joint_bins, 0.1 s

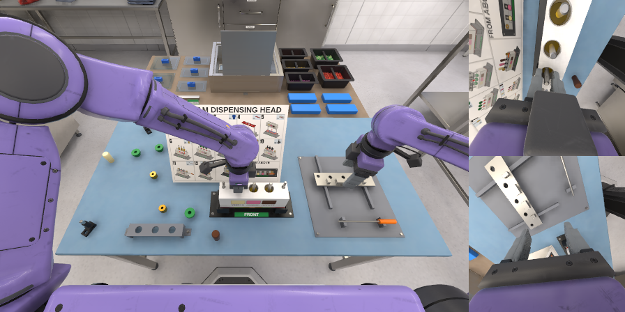R joints 137 78 37 120 -57 -95 -6, 420 -346 178, 0 0 -100, -95 30 0, 67. L joints 131 -2 44 107 -35 -50 -5, 400 -11 135, 1 0 -100, -100 0 -1, 21. Torso joints 812. Base. Head 0 55. Camera 123 0 692, 57 0 -82, 0 -100 0

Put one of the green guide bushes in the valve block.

130 124 129 131 132 127 133 151 133 132 131 130 133 122 127 56 128 128 128 128 128 128
